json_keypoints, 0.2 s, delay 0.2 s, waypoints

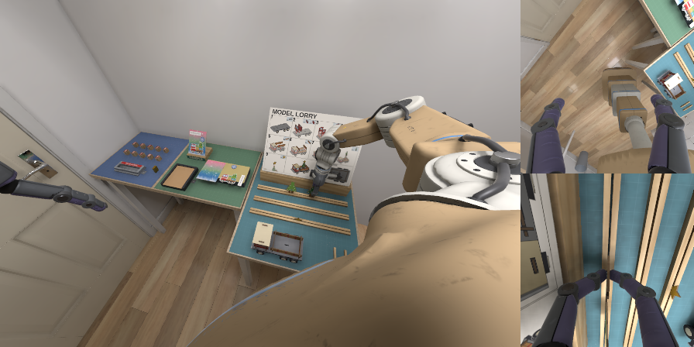R 322 -533 905, 0 0 -100, -64 76 0, 0, tips 0 -7 146, 0 8 147. L 376 161 1306, 0 0 -100, 0 -100 0, 126, tips 0 75 146, 0 -74 147. Base. Head -36 48. Camera 79 -49 1569, 54 -39 -75, -59 -81 0
{"right": {"points": [321.5, -533.8, 1025.3, 328.3, -541.1, 905.3, 315.4, -525.8, 905.3], "thumb": [0.0, -7.0, 146.3], "index": [0.0, 8.5, 146.7]}, "left": {"points": [376.4, 161.2, 1426.1, 376.2, 88.2, 1306.0, 376.2, 234.3, 1306.1], "thumb": [0.0, 74.6, 146.0], "index": [0.0, -74.0, 146.6]}, "base": [0.0, 0.0, 0.000], "head": [-0.627, 0.838]}

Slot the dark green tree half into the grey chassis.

{"right": {"points": [322.2, -533.3, 1027.8, 329.3, -540.9, 907.8, 316.4, -525.6, 907.8], "thumb": [0.0, 6.1, 139.8], "index": [0.0, -10.5, 136.8]}, "left": {"points": [376.4, 161.3, 1426.1, 376.3, 88.3, 1306.1, 376.3, 234.4, 1306.1]}, "head": [-0.626, 0.838]}
